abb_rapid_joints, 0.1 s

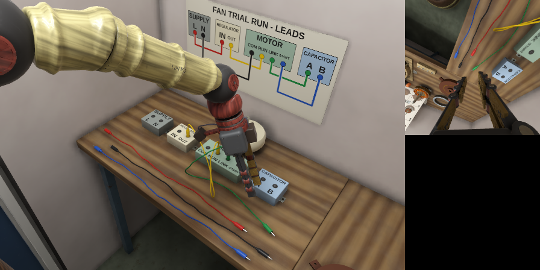R joints 5 14 65 44 -28 51 62, 704 -160 988, 9 -37 -92, 78 60 -16, 30. Torso joints 295. Base. Camera 264 -442 1597, 52 54 -66, 73 -69 1
MoveAbsJ [5.1,14.4,65.4,44.3,-27.6,51.4,62.2], vmax, fine, tool0;
g_MoveTo 30.3;
Set_torso [294.8];
Set_base [0.0,0.0,0.0];

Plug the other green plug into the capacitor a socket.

MoveAbsJ [9.2,21.9,61.8,39.4,-18.5,53.4,72.2], vmax, fine, tool0;
